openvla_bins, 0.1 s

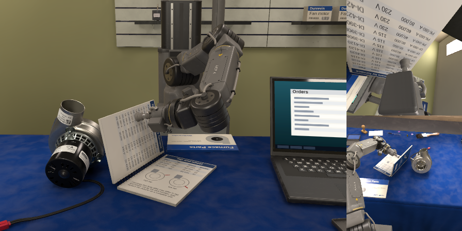R -88 3 821, -85 6 52, -43 -65 -63, 0. Camera 355, 0 -96 -27

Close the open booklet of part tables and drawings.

135 128 124 135 125 140 0
